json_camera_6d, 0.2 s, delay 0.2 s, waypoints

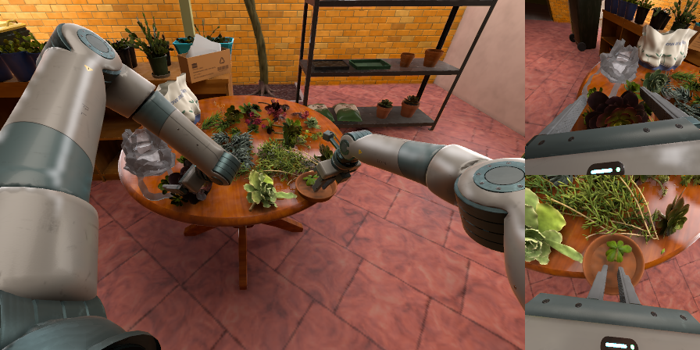R 200 41 857, -17 45 87, 91 -26 31, 24. L -272 -12 812, -67 1 74, 47 -77 44, 128. Camera 613, 0 -77 -64
{"right": {"position": [0.200, 0.041, 0.857], "rotation": [-0.370, -0.852, 0.371, 0.914, -0.262, 0.312], "gripper": 0.024}, "left": {"position": [-0.272, -0.012, 0.812], "rotation": [-0.577, -0.639, -0.508, 0.467, -0.769, 0.437], "gripper": 0.128}}

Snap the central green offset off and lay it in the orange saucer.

{"right": {"position": [0.203, 0.033, 0.844], "rotation": [-0.370, -0.852, 0.369, 0.914, -0.262, 0.311], "gripper": 0.024}, "left": {"position": [-0.264, -0.012, 0.801], "rotation": [-0.576, -0.643, -0.504, 0.468, -0.766, 0.441], "gripper": 0.128}}
